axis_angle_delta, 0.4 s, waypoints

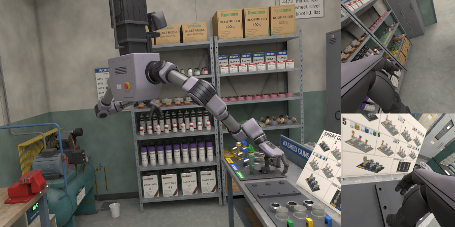R 249 -718 124, 0 1 -100, 7 -100 -1, 56, tips 15 11 124, 24 82 125, 5 82 125, -11 40 66, -27 38 60. L 401 362 283, 0 0 -100, -100 0 0, 96, tips 15 12 123, 26 -105 124, 5 -106 125, -16 -106 122, -40 -102 103. Base. Camera -892 -1358 583, 64 76 -13, 76 -65 -8

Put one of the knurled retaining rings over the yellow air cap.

right position: -9.2 -12.1 -5.2; rotation: -0.09 -0.01 1.00 6.0; gripper: 5.6; thumb: 0.0 0.0 0.0; index: 0.0 0.0 0.0; middle: 0.0 0.1 0.0; ring: 0.0 0.0 -0.1; little: 0.0 0.0 0.0
left position: 0.0 0.0 0.0; rotation: 1.00 0.05 -0.04 0.1
base: 0.0 0.0 0.0
